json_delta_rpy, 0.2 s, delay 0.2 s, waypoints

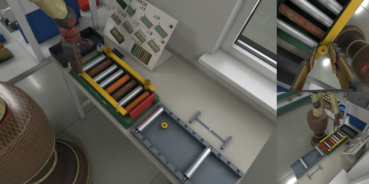R 449 -44 918, 0 0 -100, -90 -44 0, 35. Camera 58 -618 1694, 48 27 -84, 57 -82 6

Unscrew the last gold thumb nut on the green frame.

{"arm": {"position": {"x": -0.4, "y": -0.2, "z": -1.4}, "rotation": {"roll": -0.4, "pitch": 0.3, "yaw": -55.7}}}
